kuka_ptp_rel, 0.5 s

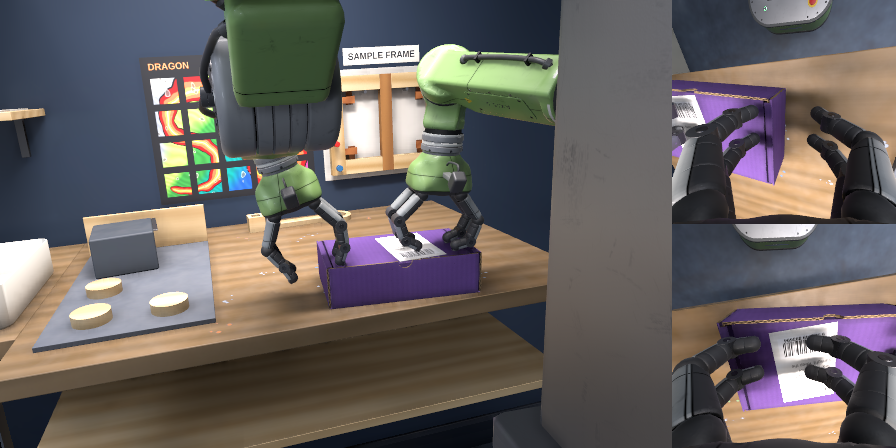R joints -19 -12 57 50 40 -112 -32, 489 -40 67, 6 9 -99, 3 100 9, 45, tips 18 -30 130, 18 30 130, -18 30 131, -18 -30 131. L joints 2 -14 57 51 55 -117 -54, 491 145 67, 1 -26 -96, 5 96 -26, 58, tips 19 37 147, 18 -37 147, -18 -37 147, -18 37 147. Torso joints 811. Base. Camera -234 226 320, 95 -16 -26, -18 -98 -6

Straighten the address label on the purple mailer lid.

R: PTP_REL {A1 -0.49, A2 -0.77, A3 -0.66, A4 1.27, A5 -1.69, A6 2.31, A7 -0.83}
R: GRIP(44.7)
L: GRIP(57.4)
